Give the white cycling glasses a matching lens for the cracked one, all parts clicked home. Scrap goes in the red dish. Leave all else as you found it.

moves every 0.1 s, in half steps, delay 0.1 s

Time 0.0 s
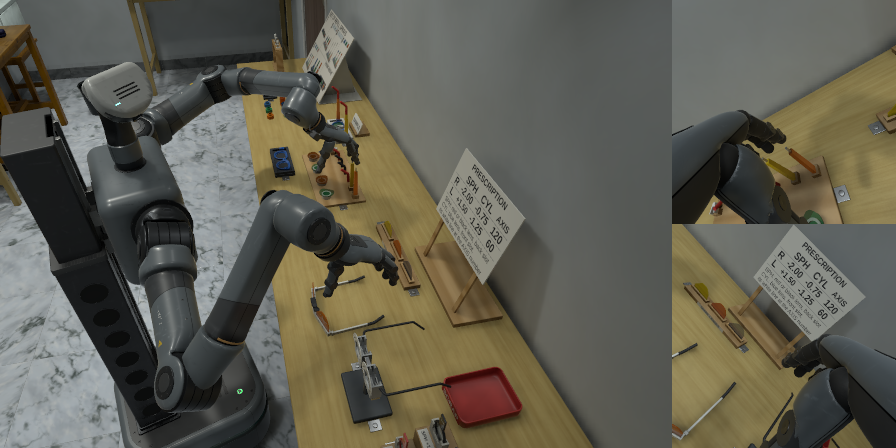C540 R509661401501600501588499547096t517487622i529606624m506607625r482607621e436679359 L500682534499600500412499453096t517513622i529394623m506393625r482393621e410640581

hold
R500496500 L500496500
R500488500e500488500 L500488500e500488500
R500476500e498474501 L500474500e500474500
R498464501e498464501 L500462500e500462500
R498454501e502456499 L498456499e500456500
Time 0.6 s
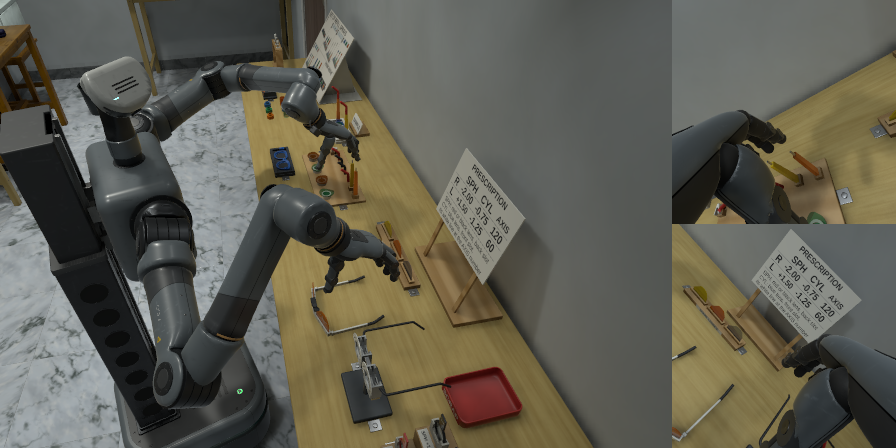C540 R509658401501600501588499547096t517487622i529606624m506607625r482607621e436676359 L500679534499600500412499453096t517513622i529394623m506393625r482393621e410638581

R500444500e506450500 L498446499e499454498
R500450500e504454501 L500450500e500456500
R500456500e500458500 L501456502e500456500
R500458500e498458501 L500458500e500456500
R500458500e498458501 L500458500e500458500
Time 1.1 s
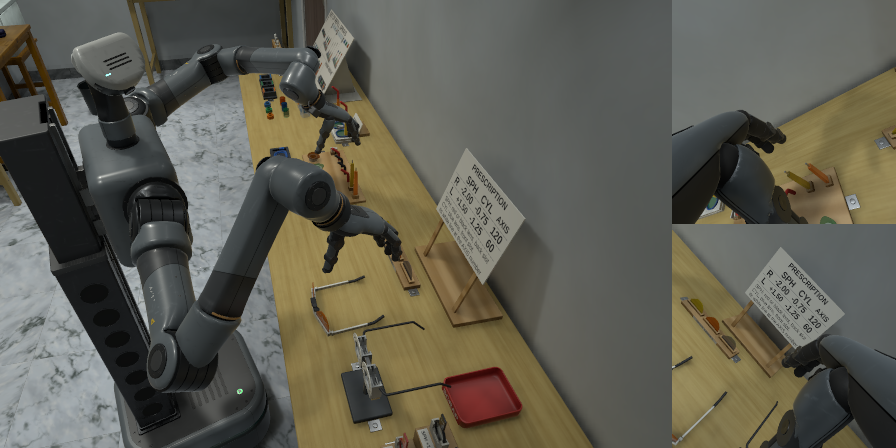C540 R509644401501600500588499547096t517487622i529606624m506607625r482607621e437664359 L500664534499600500412499453096t517513622i529394623m506393625r482393621e410625581

R498454501e500456500 L500456500e500456500
R498454501e500456500 L500456500e500456500
R500458500e498458501 L500458500e500458500
R500456500e500454500 L500454500e500454500
R500456500e500456500 L500454500e500454500
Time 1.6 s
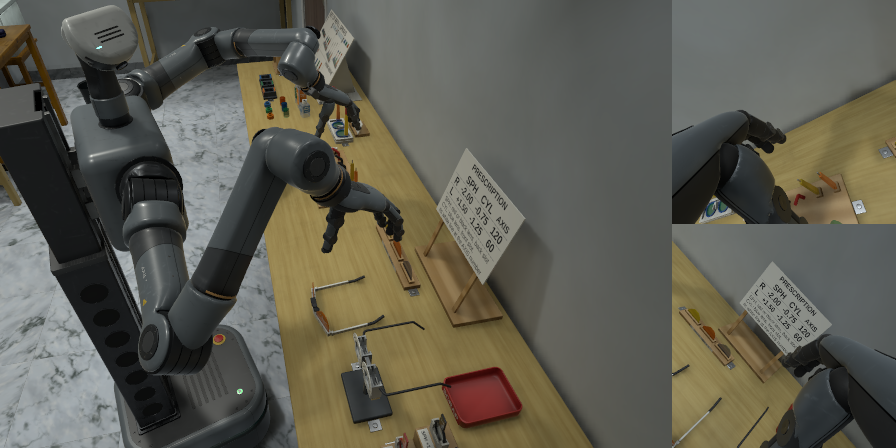C540 R509633401501600500588499547096t517487622i529606624m506607625r482607621e437652359 L500654534499600500412499453096t517513622i529394623m506393625r482393621e411614581

R500456500e500456500 L500456500e500456500
R500458500e500456500 L498458501e500458500
R500460500e498458499 L498460501e500458500
R500468500e496464499 L500468500e500462500
R498478501e494476500 L500478500e501472502
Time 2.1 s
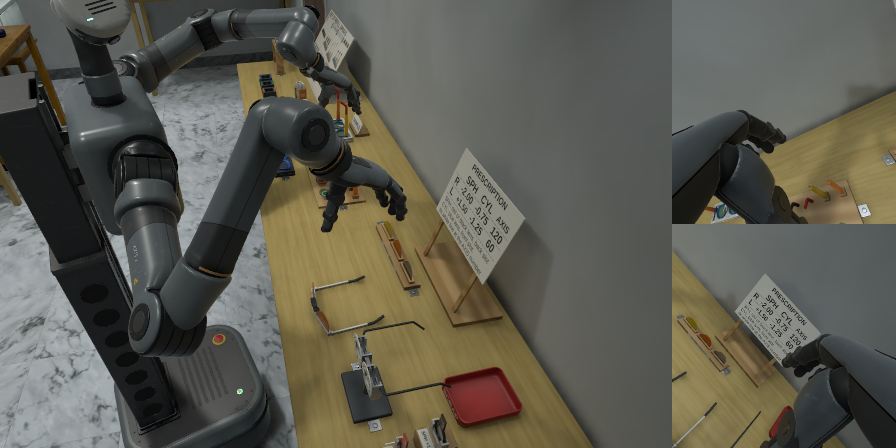C540 R509620401501600500588499547096t517487622i529606624m506607625r482607621e436640359 L500641534499600500412499453096t517513622i529394623m506393625r482393621e410602581

hold
hold
hold
hold
hold
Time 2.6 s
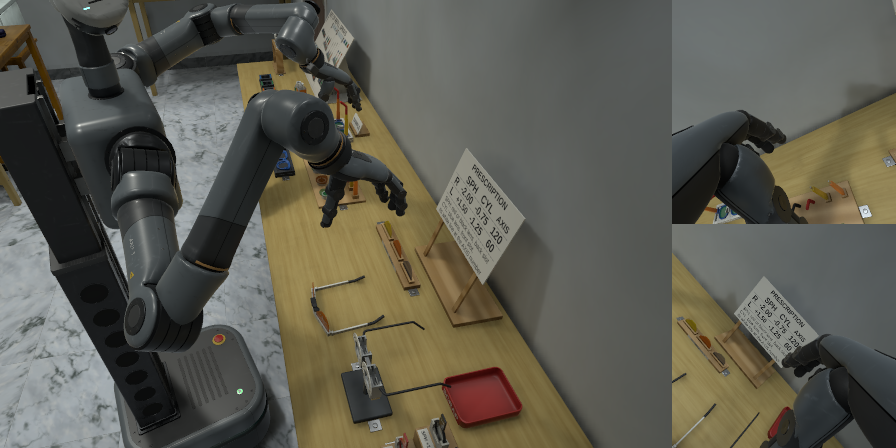C540 R509619401501600501588499547096t517487622i529606623m506607625r482607621e436637359 L500639534499600500412499453096t517513622i529394623m506393625r482393621e410598581

R500498500
Lr500502500
Lr502520501
Lr504551488
Lr505563459
Lr503546449
hold
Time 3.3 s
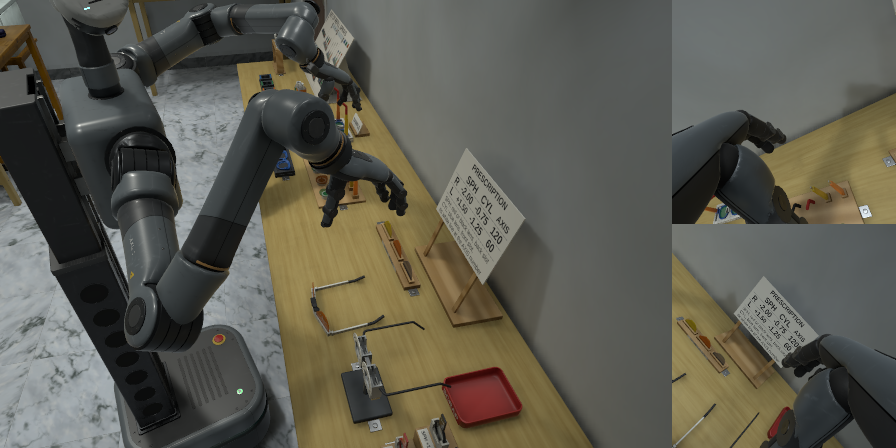C540 R509619401501600501588499547096t517487622i529606624m506607625r482607621e436637359 L500639534499600500412499453096t517513622i529394623m506393625r486442610e410598581

hold
Lr500501494
Lr500499496
Rr500499500
Rr502480501 Lr500499498
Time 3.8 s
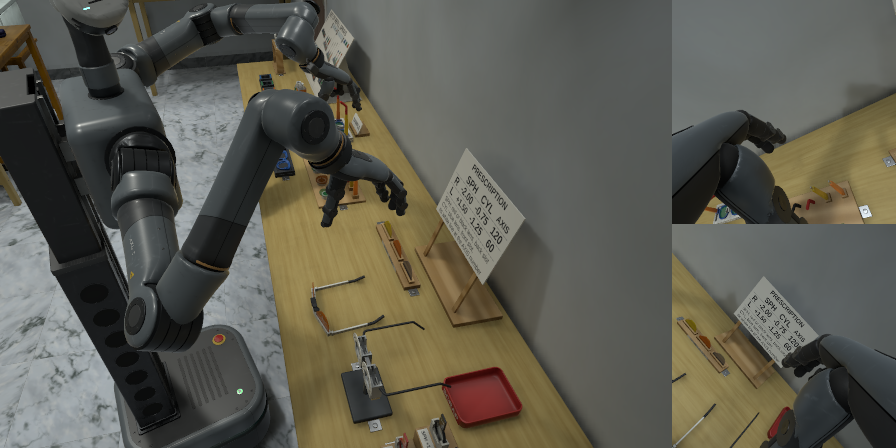C540 R509619401501600500588499547096t517487622i529606624m506607625r482607621e436637359 L500639534499600500412499453096t517513622i529394623m506393625r487461569e410598581

Rr504448488
Rr505437459
Rr503455448
Rr501483458
Rr500498481
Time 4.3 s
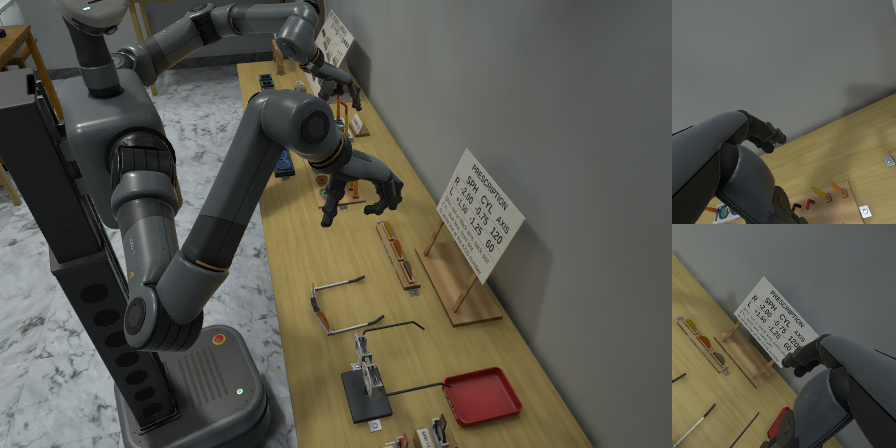C540 R509619401501600500588499547096t517487622i529606623m506607625r487542587e436637359 L500639534499600500412499453096t517513622i529394623m506393625r487460567e410598581

Rr500500493
Rr500500498 B499500499
B494500489
B485500472
R494498494 L496496495 B476501453
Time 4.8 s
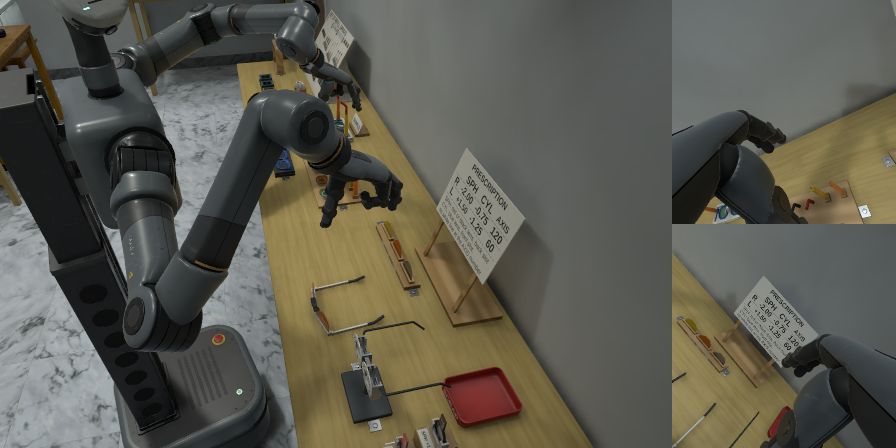C540 R508619400500600500589499546096t517487622i529606623m506607625r487540567e434637358 L500639533499600500411499454096t517513622i529394623m506393625r487460567e410598580

L493494490 B471502442
L492494488 B471502443
B475501454
L504502507 B484501472
L506504513
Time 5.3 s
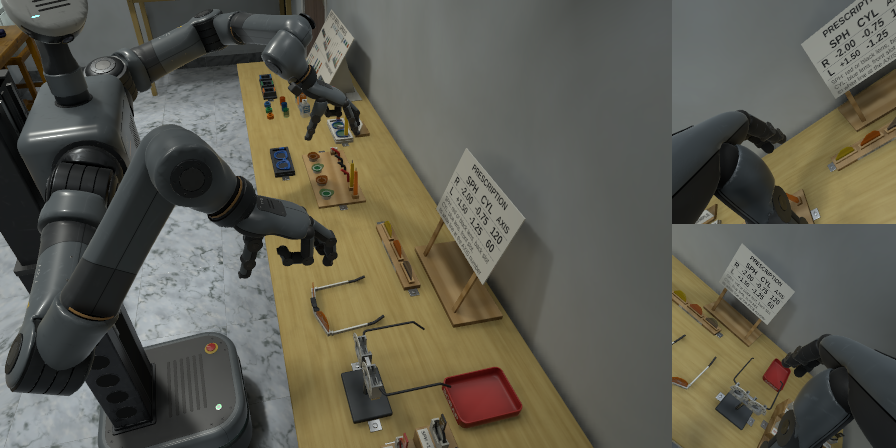C540 R479619368501600501596499528096t517487622i529606623m506607625r487540567e399637343 L496639500500600501404500472096t517513622i529394623m506393625r487460567e419598565

R510500512 L508506512
hold
L502500499
hold
hold
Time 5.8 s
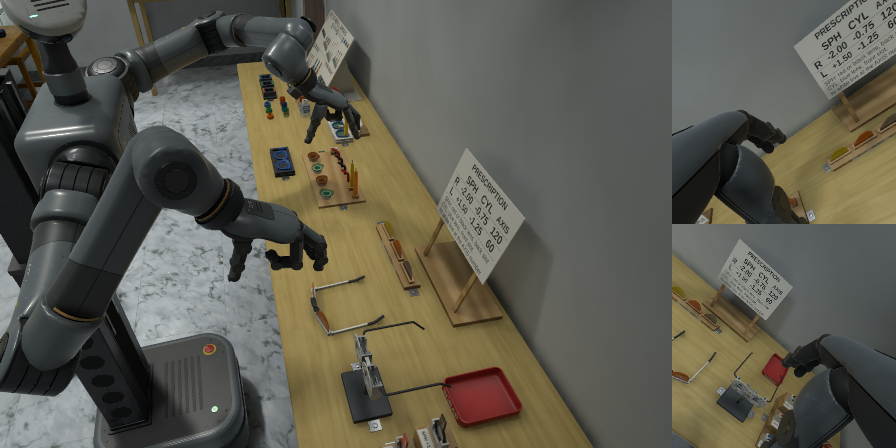C540 R478619368501600500596499527096t517487622i529606623m506607625r487540567e397637342 L497640500499600500404499473096t517513622i529394623m506393625r487460567e419598564

R500500500
hold
hold
hold
R507516510t500504501i500497501m500496500 L496508489493502498500t500496501i500503501m500504500
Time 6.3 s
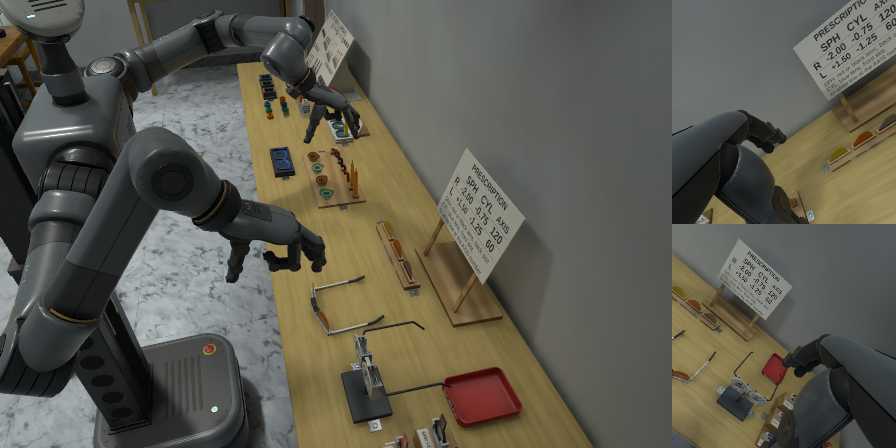C540 R477619368501600500596499527096t517487622i529606623m506607625r487540567e396637342 L496639500499600500404499473096t517513622i529394623m506393625r487460567e419598564

R518536524500498500500t500509502i499491501m500491500 L497518476484504496500t500491502i499509501m500509500
R530556537t500511501i499489501m500488500 L498530467476504497500t500489501i499511501m500512500
R539570545502496501500t500512501i499488500m500488500 L500538460471506494500t500488501i499512500m500512500
R542576548t500512500i499489500m500488500 L499542454467506494500t500488500i499511500m500512500
R542580550502496499500t500512500i499488500m500488500 L495542451465506494500t500488500i499512500m500512500
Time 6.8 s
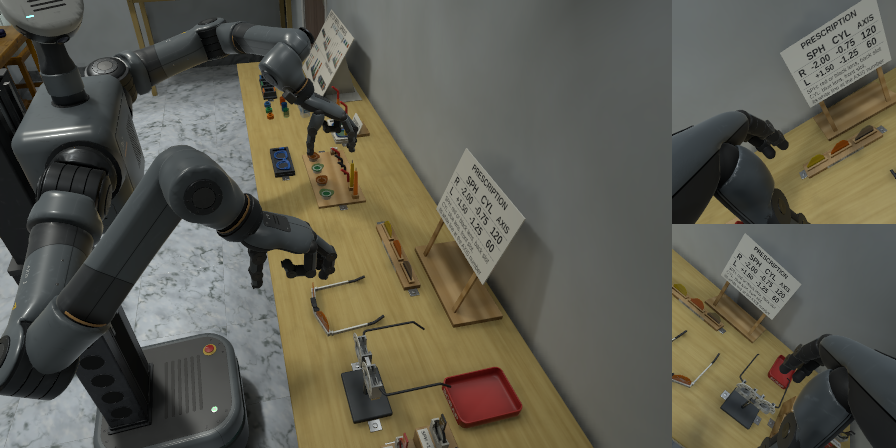C540 R483630375500600501596500528080t517498624i528594625m506595625r487540567e395639342 L496645492502599484403498477080t517502624i528406625m506405625r487460567e418604566

R541580552502496499500t500512500i499488500m500488500 L495544449465508494500t500488500i499512500m500512500
R541578552502496499500t500512500i499489500m500488500 L497544451467508494500t500488500i499511500m500512500
R539578551502496499500t500511500i499488500m500488500e510494499 L497544451467508494500t500489500i499512500m500512500
R535582552502496499500t500509500i499488500m500488500 L497546451464506492500t500491500i499507500m500511500
R527584554t500509500i499495500m500495500 L495550449464506492500t500492500i499505500m500505500
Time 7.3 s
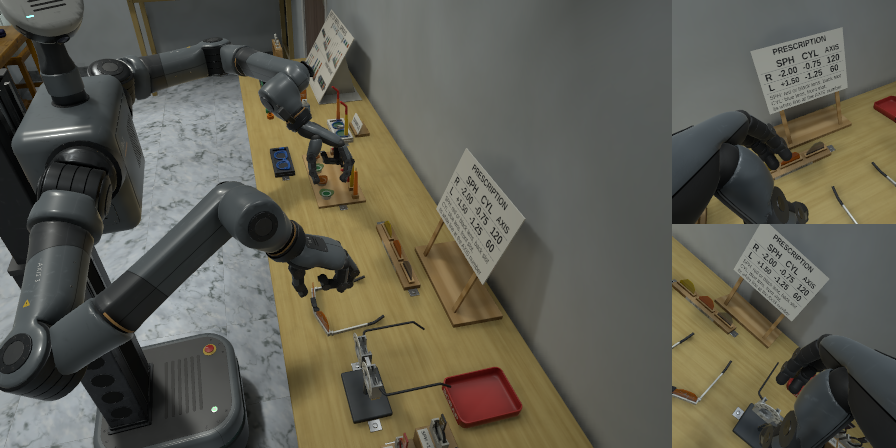C540 R494651389499600502595500532045t517516624i526577625m506577625r487540567e398639342 L495656477505588454401497484045t517484624i526423625m506423625r487460567e417618569

R518582559501498498500t500502500i500495500m500495500 L494554445467508494500t500498500i500503500m500503500
R508580560t500503500i500498500m500497500 L493564442469506495500t500497500
R502582560t500500499i500498500m500499500 L489574438474506496500t500496499i500504499m500504499r500500499
R494582562t500508499i500496499m500497499r500500499 L484582440482504495500t500498500i500501500m500501500r500500499
R486580563t500502500i500499500m500499500r500500499 L483582445489502497500r500499500
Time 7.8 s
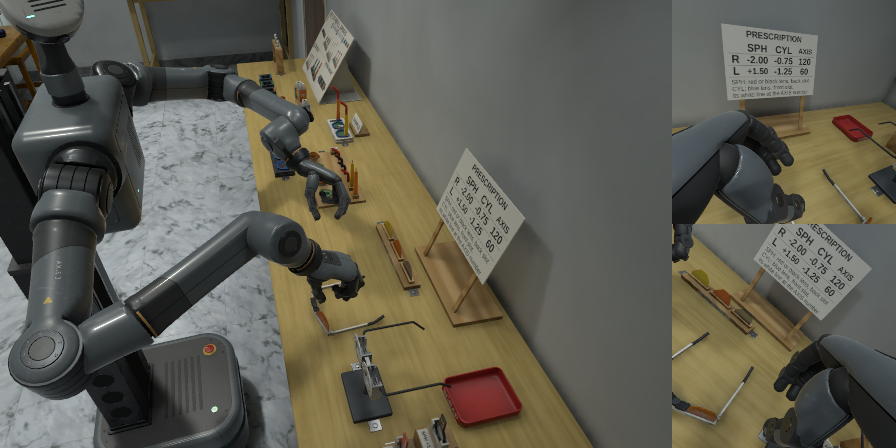C540 R499674404499600502594500534030t517523624i525568625m506569625r487540567e403640344 L494672461506571429400499491031t517477624i526430625m506430625r487460567e416635566

R483574560502498499500t500503499i500498499m500497499 L480580450r500500501
R483568555t500499500i500502500m500501500r500500501 L482574455
R488556543m500501500r500500501 L486560467
R491540532t500499501 L491542478
R495518516 L495520489
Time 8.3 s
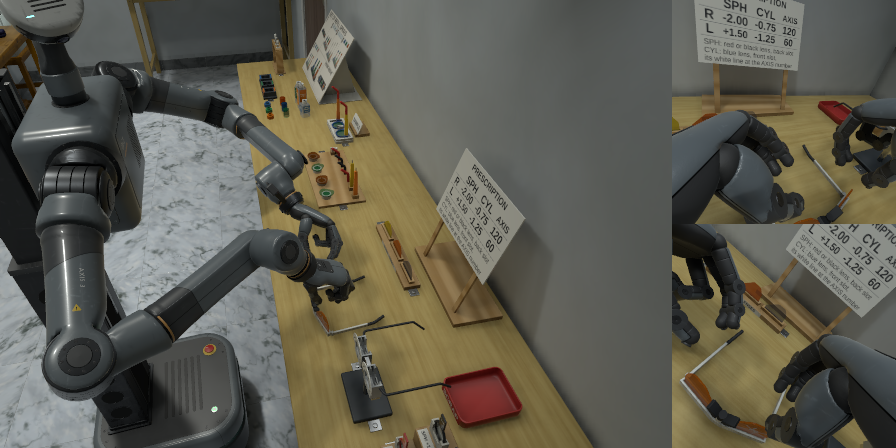C540 R495694419499600503594500534025t517526623i525567624m506568624r487540567e406650348 L489692447506567426400500492030t517476624i526430625m506430625r487460567e416650557

hold
hold
hold
R499508502t500501500i500499500m500499500 L490512488500498500500t500497500i500503500m500503500
R496514507t500505499r500500499 L482528474t500494499i500503499m500502499r500500499
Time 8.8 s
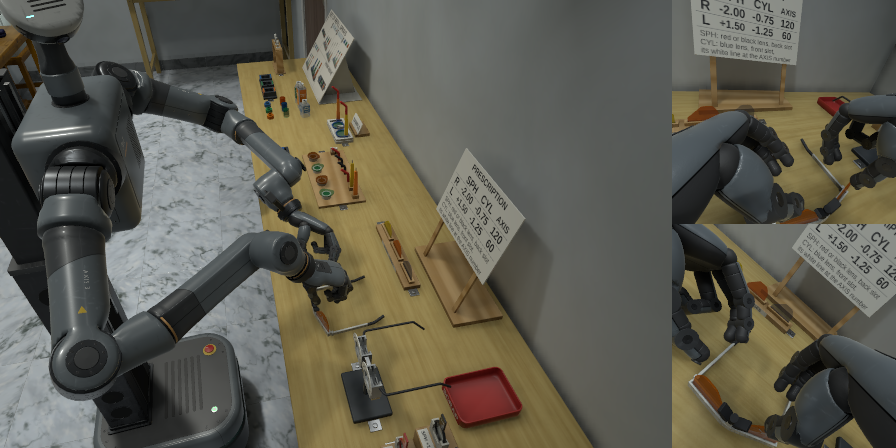C540 R494696422499600503594500534027t517525624i525568624m506568624r487540567e406651349 L488695446506567426400500492030t517476624i526430625m506430625r487460567e415652555

R495518510t500501500 L481548466t500498500i500502500m500502500
R495518510 L488560468500498500500t500494498i500503499m500502499
R497516509 L496554474t501490498i500505499m500505499r500500497
R497512509r500500501 L501540483t500501500i500500501m500500501r500500501
R497508505 L502522493i500498501m500499501r500500501
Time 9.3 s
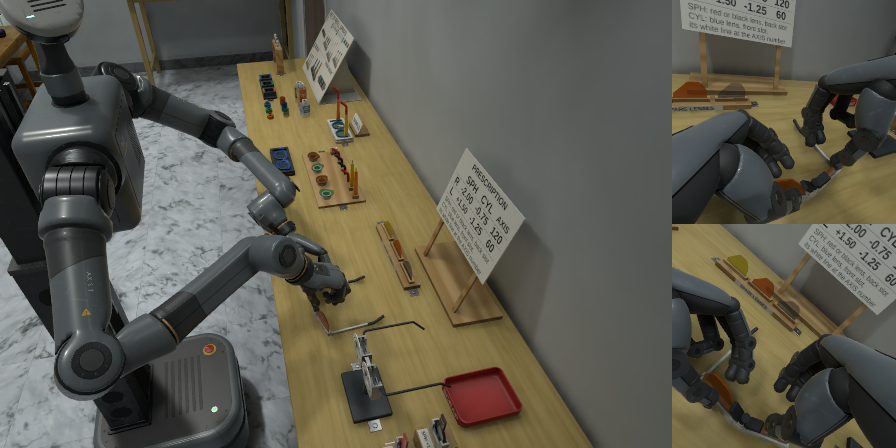C540 R493700424499600503594500534024t517527624i525567624m506567624r487540566e406654351 L485706439507567426400500490021t517471623i525434624m506433624r487460566e413661548

R498502501500502500500
hold
hold
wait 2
Lt500496501i499506500m500505500
hold
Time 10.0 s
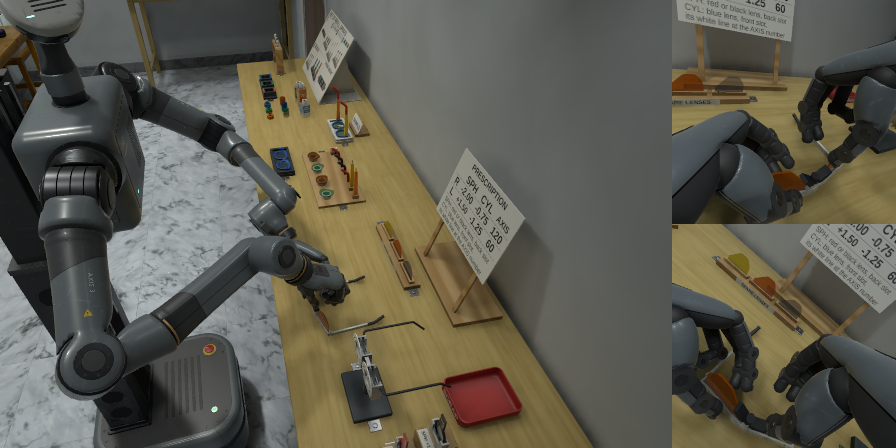C540 R493702424499600503594500534024t517527624i525567624m506567624r487540567e405655351 L485710437507567426401500490023t517473623i525433625m506433625r487460567e413662546

Lt500495500i499506500m500505500
Lt500494500i499506500m500506500
Lt500494500i499506500m500505500
Lt500495500i499507500m500506500
Lt500494500i499507500m500506500
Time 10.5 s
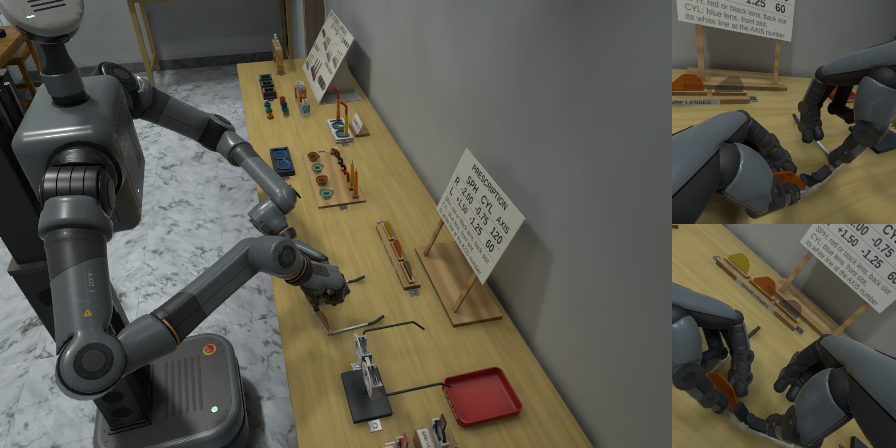C540 R493702424499600503594500534024t517527624i525567624m506567624r487540567e405655351 L485710437507567426401500490008t517466624i525442625m506441625r487460567e413662546

L500502500t500494500m500506500
L500508500t500494500i500504499
L500514500t502484494i499511496m500507496r500500499
L500518500500500500500t504468483i499518491m500514491r500500497
L500522500t507457472i498525487m500520486
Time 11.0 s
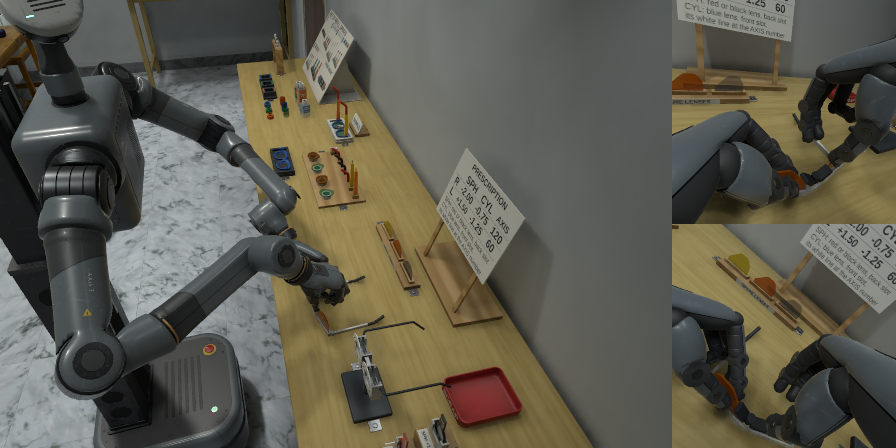C540 R493701425499600503594500534024t517527624i525567624m506567624r487540567e405655351 L485710437508566426400500490000t517462625i524447625m506447625r487460567e413662546

L498526501t506458473i498524487r500500497
L499530502i498525488m500520487r500500497
L499534502m500521487r500500497
L499536502i498525487r500500497
hold
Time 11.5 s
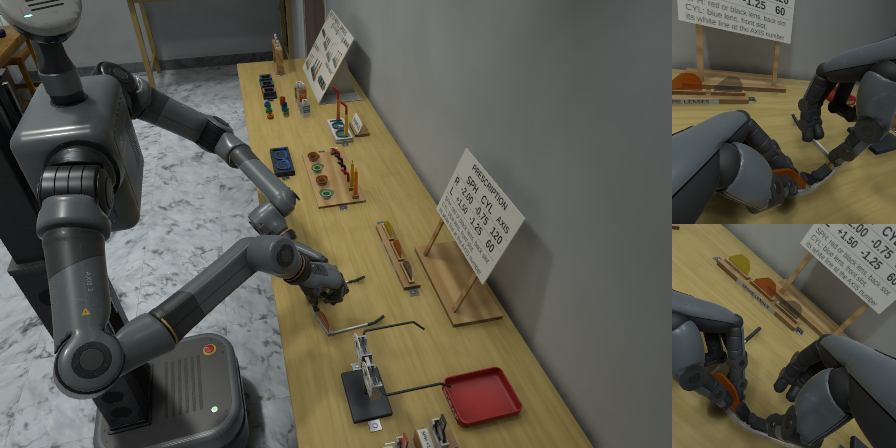C540 R492701425499600503594500534024t517527624i525567624m506567624r487540567e405655351 L485711437509565424400502490000t517460623i524448625m506447624r487460561e412663545

L501536502r500500497
hold
hold
R488516508t500502499 L501538502r500499499
R474530516t500508498i500498499m500497499r500500498
R477538515t500502500i500501500m500499500r500500499 L499538502
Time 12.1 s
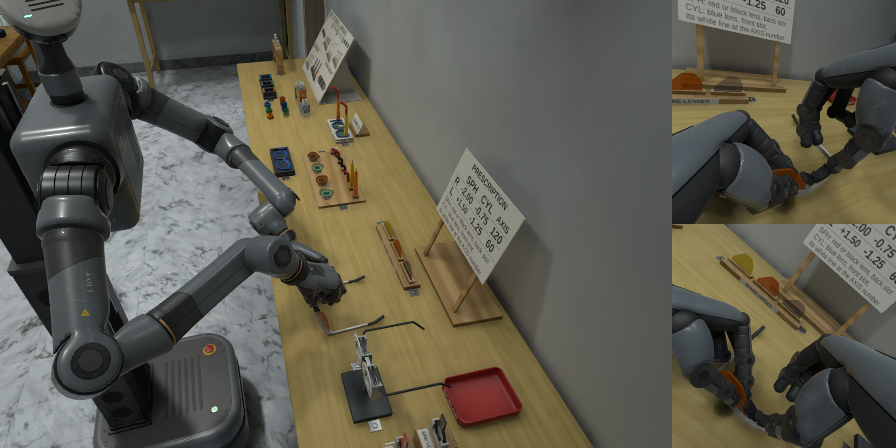C540 R490703426499600503594500534023t517528623i525567624m506567624r487540567e405656351 L485711437509565424401502490000t517460623i524448625m506447624r487459558e412664545

R490540509t501507498i500497499m500497499r500500498 Li498525487r500499499
R501528502t501512497i500494499m500495498r500500497
R504512499t502515495i499492498m500493497
Rt501510497i500495499m500495499r500500497
Rt499490503i500503502m500504503r500500503
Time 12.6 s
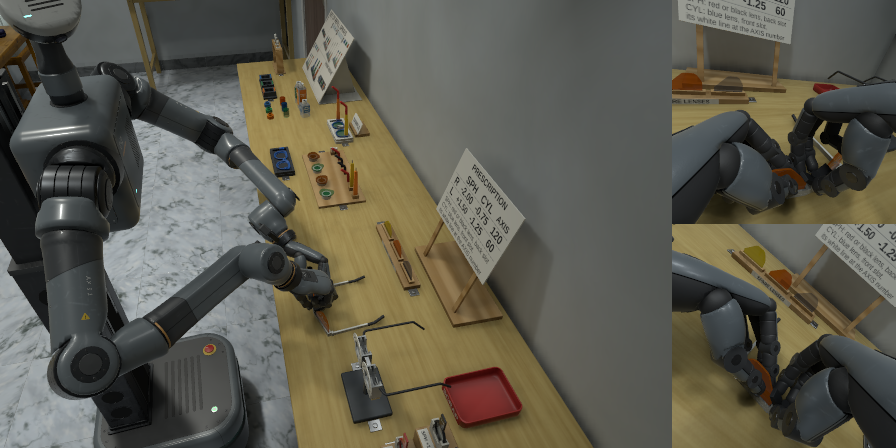C540 R487709428499600503594500534009t518537621i525563623m506561622r487540563e402659353 L485711437509565424401502490000t517460623i524448625m506447624r487458557e412664545

R506502500t499490503i500502502m500505503
Rt499492502i500499501
Rt500498500i499495500m500502500
Ri499494500
Ri499494500
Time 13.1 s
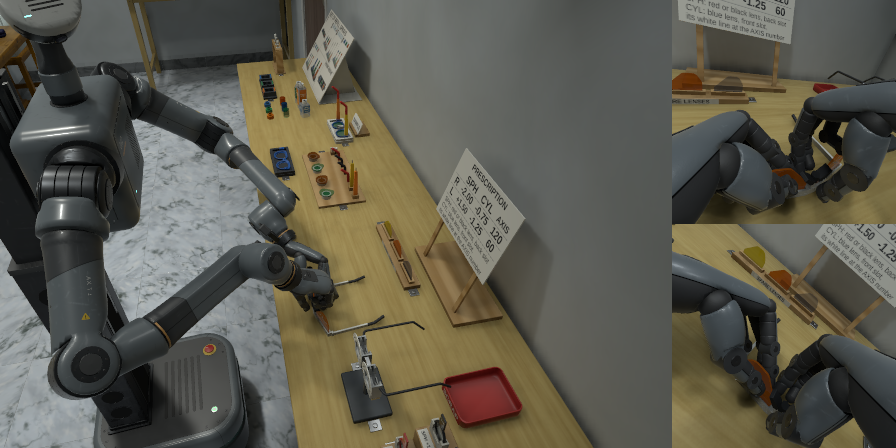C540 R487709428499600503594500534020t517528624i525563625m506566625r487540566e402659353 L485711437509565424401502490000t517460623i524448625m506447624r487458557e412664545

Ri499493499
Ri499492499
Ri500496499
Rt501516495i499489496m500492497r500500499
Rt500502500i500495499m500498500r500500501
Rt500502501i500496499m500496501
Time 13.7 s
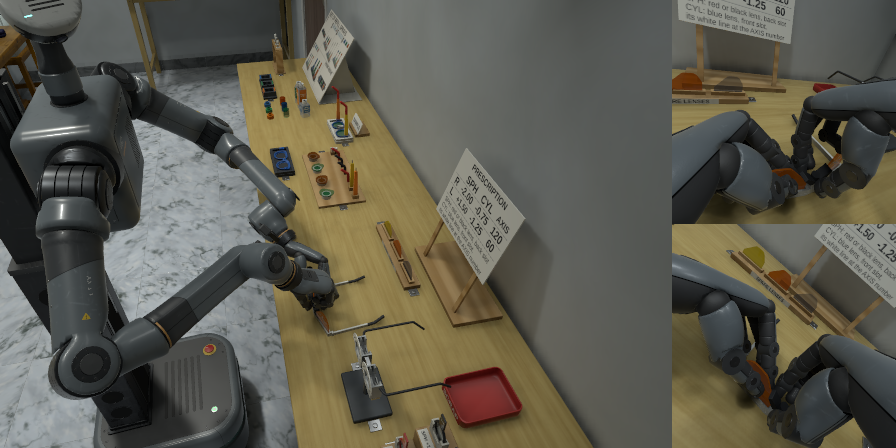C540 R487709428499600503594500533010t517534622i525559625m506562623r487540566e402660353 L485711437509565424401502490000t517460623i524448625m506447624r487458557e412664545

Rt500495501i500497499m500498501r500500501
Rm500496501
Rt500497500m500495500
Rm500495500
Rt501509498i499492498m500496498r500500499
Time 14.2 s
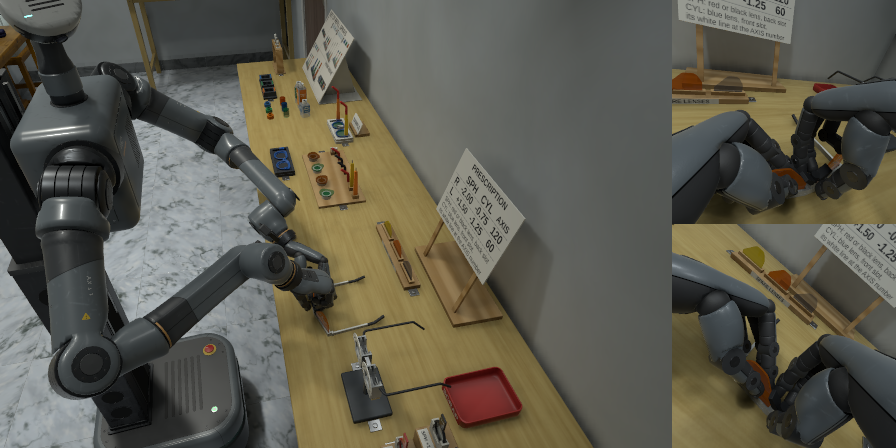C540 R487709428499600503594499533013t517529623i525559626m506559625r487540567e402660353 L485711437509565424401502490000t517460623i524448625m506447624r487458557e412664545

Rt503526491i499484494m500489494r500500497
Rt505539481i498476489m500482489
Rt506538479i498475488m500480488r500500497
Rt506538479i498474487m500479488r500500497
Rr500500497
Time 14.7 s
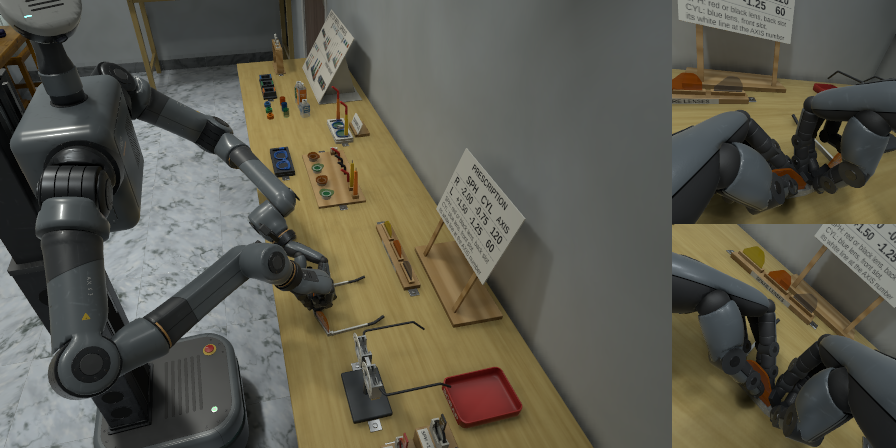C540 R487709428499600503594500533005t516536622i524558625m506557624r487540564e402660353 L485711437509565424401502490000t517460623i524448625m506447624r487458557e412664545

Ri498473487r500500497
Rr500500497
hold
Rr500501497
hold
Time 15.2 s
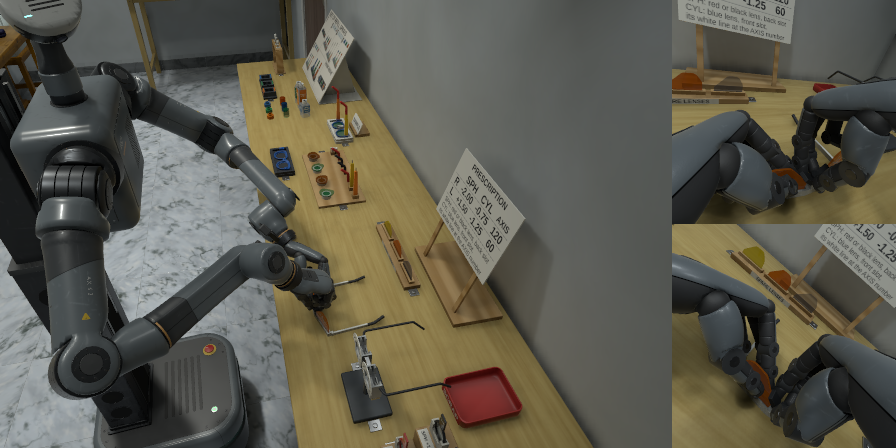C540 R487709428499600503594499533005t516536622i524558625m506557624r487540559e402659353 L485711437509565424400502490000t517460623i524448625m506447624r487458557e412664545

R504500499
R504494499i498474487m500480488r500501499
R504490499
R504486499
R504482499499500502500
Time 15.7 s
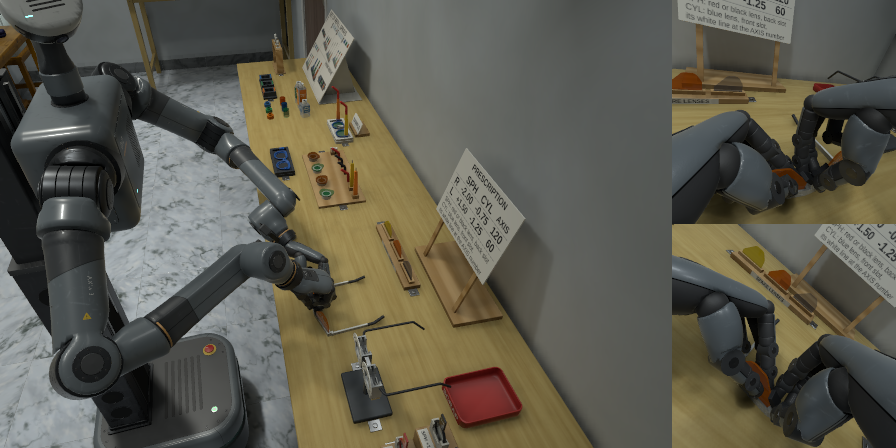C540 R487708428499600503594500533005t516536622i524557625m506557624r487542557e402659353 L485711437509565424400502490000t517460623i524448625m506447624r487458557e412664545

R504490501
R508494500 L501540502
R506494498
hold
hold
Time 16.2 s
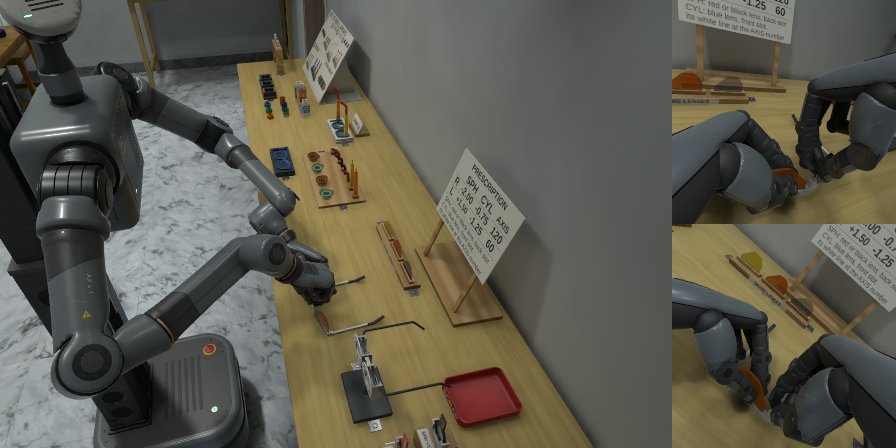C540 R487704428498600502594501533005t516536622i524557625m506557624r487542557e404658352 L485711437509565424401502490000t517460623i524448625m506447624r487458557e412664545

hold
R524500497
R544496495502502499500
R567500492
R581510492
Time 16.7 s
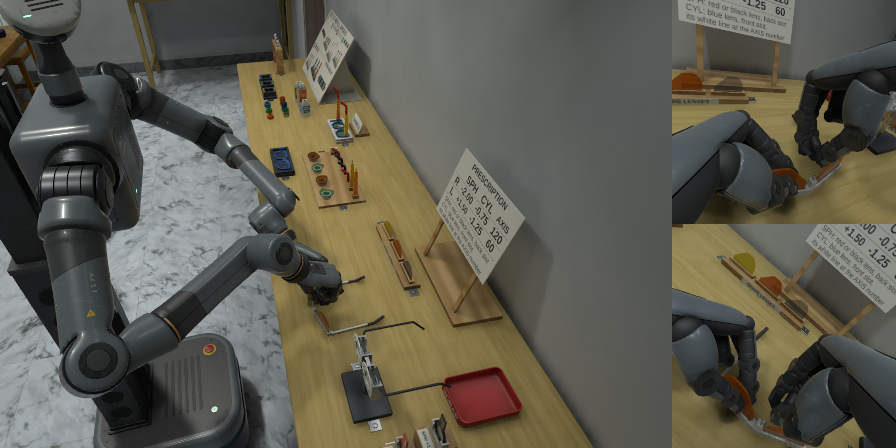C540 R493703427498600503595500533005t516536622i524557625m506557624r487542557e406658353 L485711437509565424401502490000t517460623i524448625m506447624r487458557e412664545

R577528493
R561546496
R534550496
R512542498
R504526499
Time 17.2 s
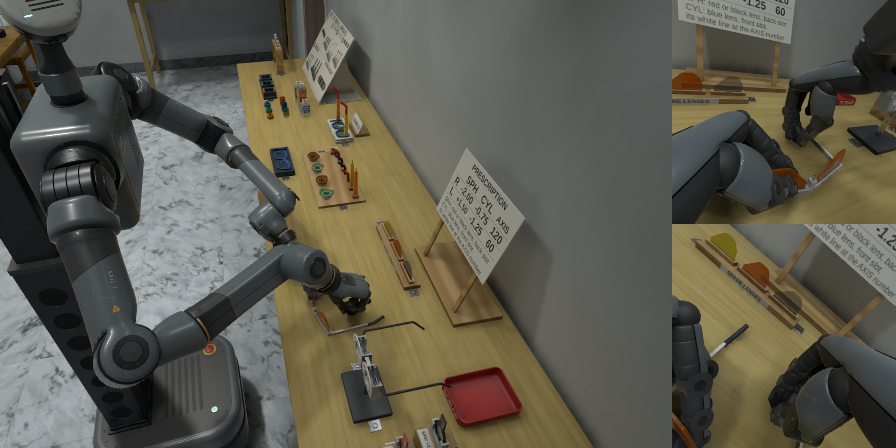C540 R507711426498600503595501533005t516536622i524557625m506557624r487542557e415661359 L485711437509565424401502490000t517460623i524448625m506447624r487458557e412664545

hold
hold
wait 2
R506506498
R508508498
R510508497
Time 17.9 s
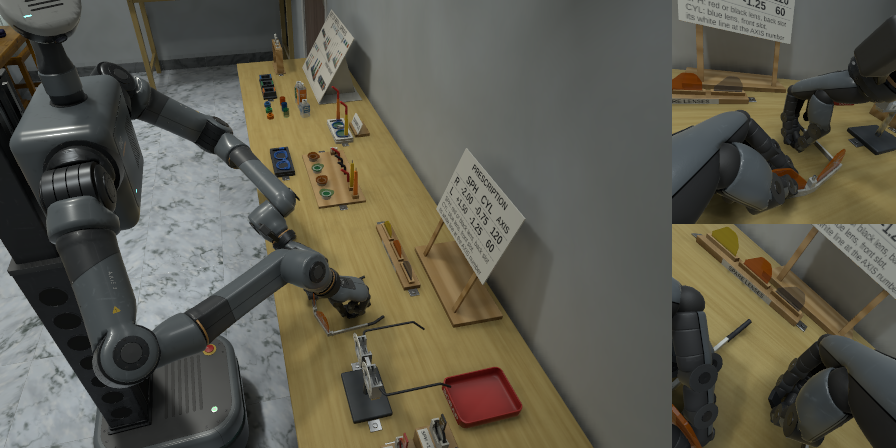C540 R507713426499600503595500532005t516536622i524557625m506557624r487542557e415662360 L485711437509565424401502490000t517460623i524448625m506447624r487458557e412664545

hold
hold
Rt506533483i498479490m500483490r500501499
Rt502515495i499491497m500492497
Rt500499500i500501500m500501500r500499500
Rt500499500r500499501
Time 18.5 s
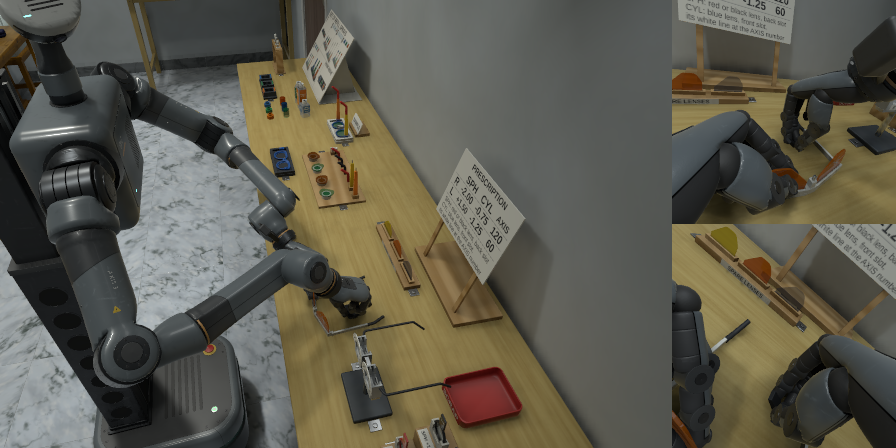C540 R507713426499600503595500533005t516536622i524557625m506557624r486543556e415662360 L485711437509565424401502490000t517460623i524448625m506447624r487458557e412664545

Rt500499500i500502500m500502500
Rt500500499i500503500m500502500
Rt500498499i501506500m500505500
Rt501494500i501510500m500508500r500499504
Ri501510500m500509500r500498506
